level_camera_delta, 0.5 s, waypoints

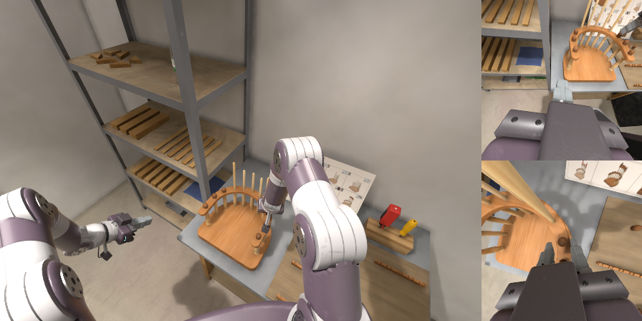R 118 771 514, 5 90 42, 99 0 -11, 34. L -341 704 423, 53 57 63, 75 3 -66, 0. Base. Camera 1778, 0 69 73, 100 0 0

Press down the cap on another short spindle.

R501527500500500500500 L500500500500500500501 B500500500
